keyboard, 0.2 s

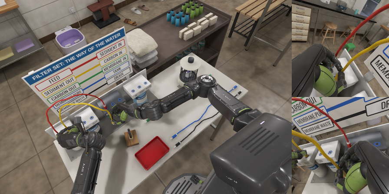R -216 747 400, -76 52 -40, -46 0 89, 0, tips 17 34 107, 19 50 109, 7 45 62, -10 44 56, -22 42 51. L -420 748 364, -42 52 74, 87 0 50, 0, tips 18 -35 108, 19 -50 108, 6 -45 63, -10 -43 56, -22 -42 51. Base. Camera 947, -6 82 57, 100 7 0

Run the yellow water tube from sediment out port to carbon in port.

R> r1 L> d1 thumb -3 24 12 index -5 -27 12 middle 0 3 6 ring 0 1 4 little 1 1 6
